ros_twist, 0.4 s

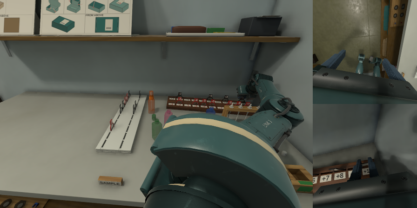R -122 -936 60, 10 -71 -70, -96 -24 11, 19. L 520 169 247, 0 0 -100, 0 -100 0, 110. Base. Head -67 29. Camera 65 -83 407, 34 -80 -49, -92 -39 0

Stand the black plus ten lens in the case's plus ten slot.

right_twist: {linear: {x: 0.000, y: 0.000, z: 0.000}, angular: {x: 0.00, y: 0.00, z: 0.00}}
right_gripper: {position: 0.035}
left_twist: {linear: {x: 0.000, y: 0.000, z: 0.000}, angular: {x: 0.00, y: 0.00, z: 0.00}}
left_gripper: {position: 0.110}
cmd_vel: {linear: {x: 0.000, y: 0.000}, angular: {z: 0.000}}
head: {pan: 0.00, tilt: 0.00}
